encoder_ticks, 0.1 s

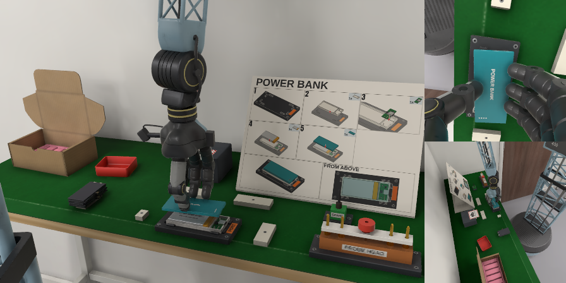R joints 43 78 0 114 -3 -11 -25, 385 -309 76, 0 0 -100, 96 -28 0, 31, tips 0 -29 176, 30 25 178, 0 25 178, -30 25 178. Torso joints 911. Camera -477 -400 540, 93 4 -37, 2 -100 -5
2542,2934,2045,3340,2017,1918,1768,31,0,-29,176,30,25,178,0,25,178,-30,25,178,911

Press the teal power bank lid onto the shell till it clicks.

2554,2949,2046,3326,2034,1917,1787,16,0,-21,173,30,21,177,0,21,177,-30,21,177,911
